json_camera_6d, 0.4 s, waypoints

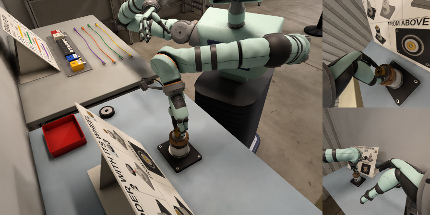R -11 -261 837, 53 85 -7, -73 41 -55, 81, tips 13 -10 103, 18 89 104, 3 90 105. L 53 69 698, 6 76 65, -39 -58 71, 14, tips 14 -21 104, 13 -58 105, 6 -38 53. Base. Camera 619, -6 -75 -65
{"right": {"position": [-0.011, -0.261, 0.837], "rotation": [0.436, -0.344, -0.832, -0.730, 0.406, -0.550], "gripper": 0.081, "thumb": [0.013, -0.010, 0.103], "index": [0.018, 0.089, 0.104], "middle": [0.003, 0.090, 0.105]}, "left": {"position": [0.053, 0.069, 0.698], "rotation": [-0.917, 0.300, -0.263, -0.394, -0.579, 0.714], "gripper": 0.014, "thumb": [0.014, -0.021, 0.104], "index": [0.013, -0.058, 0.105], "middle": [0.006, -0.038, 0.053]}, "base": [0.000, 0.000, 0.000]}

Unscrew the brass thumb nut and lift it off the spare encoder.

{"right": {"position": [-0.010, -0.261, 0.836], "rotation": [0.437, -0.344, -0.831, -0.729, 0.405, -0.551], "gripper": 0.081, "thumb": [0.013, -0.010, 0.103], "index": [0.018, 0.089, 0.104], "middle": [0.003, 0.090, 0.105]}, "left": {"position": [0.054, 0.069, 0.699], "rotation": [-0.985, -0.056, 0.164, 0.160, -0.653, 0.740], "gripper": 0.018, "thumb": [0.014, -0.017, 0.104], "index": [0.013, -0.061, 0.105], "middle": [0.006, -0.037, 0.054]}, "base": [0.000, 0.000, 0.000]}
